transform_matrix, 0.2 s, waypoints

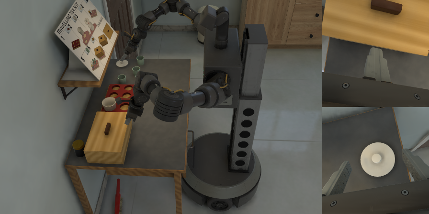R 669 -381 833, 61 0 -79, 1 -100 0, 92. L 499 340 934, 43 0 -90, 0 -100 -1, 0. Base. Camera 147 1449 2083, 12 -72 -68, -99 -10 -6
right matrix: 0.791 0.007 0.612 0.669 0.006 -1.000 0.003 -0.381 0.612 0.001 -0.791 0.833; gripper: 0.092
left matrix: 0.905 0.000 0.426 0.499 -0.003 -1.000 0.004 0.340 0.426 -0.005 -0.905 0.934; gripper: 0.000
base: 0.000 0.000 0.000

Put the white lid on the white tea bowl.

right matrix: 0.791 0.006 0.612 0.672 0.006 -1.000 0.003 -0.380 0.612 0.001 -0.791 0.826; gripper: 0.088
left gripper: 0.004
